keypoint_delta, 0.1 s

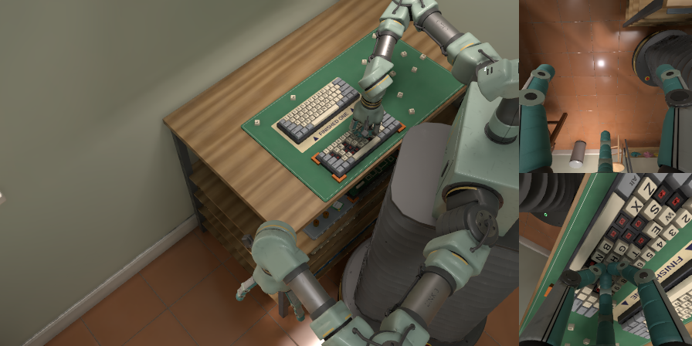R 283 1336 1000, 0 100 1, -72 -1 70, 1, tips 0 -7 148, 10 6 147, -6 4 147. L -4 1141 417, 0 100 0, 34 0 94, 142, tips 0 82 147, 71 -41 147, -71 -41 147. Base. Camera 1386, -3 84 54, 100 4 0

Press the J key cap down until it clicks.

R500518500498499501504499495t500505497i495496498m505496498 L499500501 B500500500
